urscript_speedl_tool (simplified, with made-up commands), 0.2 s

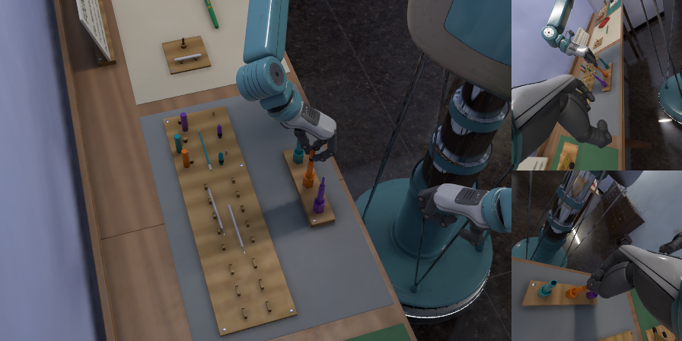R 116 970 727, 0 100 0, 97 0 -23, 0, tips 17 39 124, 20 45 123, 4 56 125. L 321 892 507, 0 100 0, 78 0 -62, 29, tips 16 -17 107, 16 -77 108, 6 -44 75. Base. Camera 1097, 0 82 57, 100 0 0

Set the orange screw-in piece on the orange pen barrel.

right: speedl(in_tool([0.002, 0.004, 0.001, 0.01, -0.01, 2.14]), a=5)
right: rq_move(254)
right: set_thumb([0.000, 0.000, 0.000])
right: set_index([0.000, 0.000, 0.000])
right: set_middle([0.000, 0.000, 0.000])
left: speedl(in_tool([0.000, 0.000, 0.000, 0.00, 0.00, 0.00]), a=5)
left: rq_move(178)
left: set_thumb([0.000, 0.000, 0.000])
left: set_index([0.000, 0.000, 0.000])
left: set_middle([0.000, 0.000, 0.000])
set_base([0.000, 0.000, 0.00])
